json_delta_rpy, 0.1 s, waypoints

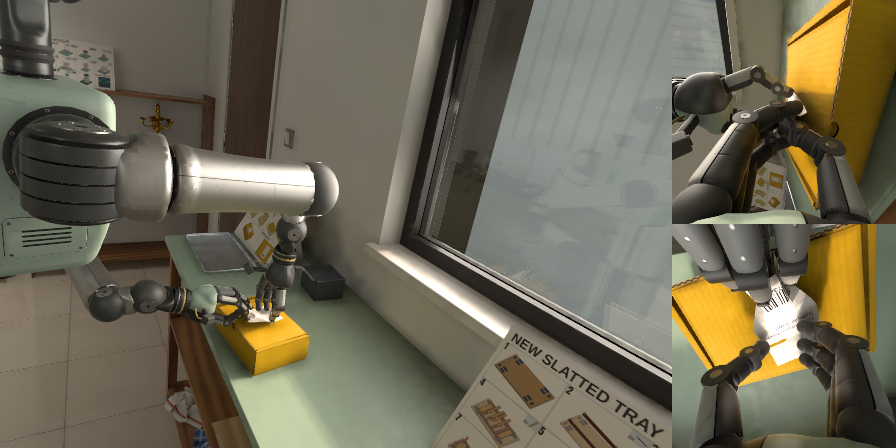R 535 4 93, -11 6 -99, 25 97 3, 31, tips 0 -26 145, 23 23 147, 0 23 147, -23 25 148. L 463 10 110, 94 -22 -27, -27 5 -96, 0, tips 0 3 143, 23 11 140, 0 -8 148, -23 7 140. Base. Camera -19 -787 669, 65 69 -31, 75 -64 15

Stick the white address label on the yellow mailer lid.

{"right": {"position": {"x": -6.2, "y": 5.1, "z": -3.1}, "rotation": {"roll": -0.3, "pitch": 2.3, "yaw": 0.0}, "grip": 0.24, "thumb": {"thumb_x": 0.0, "thumb_y": 0.6, "thumb_z": 0.3}, "index": {"index_x": 0.0, "index_y": 0.2, "index_z": 0.1}, "middle": {"middle_x": 0.0, "middle_y": -0.5, "middle_z": -0.4}, "ring": {"ring_x": 0.0, "ring_y": 4.2, "ring_z": 1.1}}, "left": {"position": {"x": 1.1, "y": 0.3, "z": -0.8}, "rotation": {"roll": 0.2, "pitch": 0.0, "yaw": 0.0}, "thumb": {"thumb_x": 0.0, "thumb_y": -11.0, "thumb_z": -5.2}, "index": {"index_x": 0.0, "index_y": -0.1, "index_z": 0.3}, "middle": {"middle_x": 0.0, "middle_y": 31.9, "middle_z": -20.8}, "ring": {"ring_x": 0.0, "ring_y": -0.3, "ring_z": -0.1}}}
